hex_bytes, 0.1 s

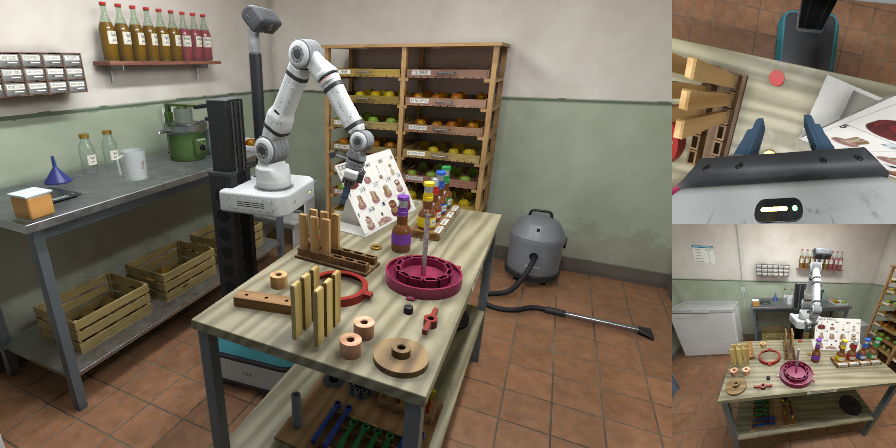R 30 480 1530, -27 96 5, 17 -1 99, 56. Base. Camera 647, 0 35 93, 100 0 0

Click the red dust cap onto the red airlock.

8807C39047BF8008DC7D9800800800
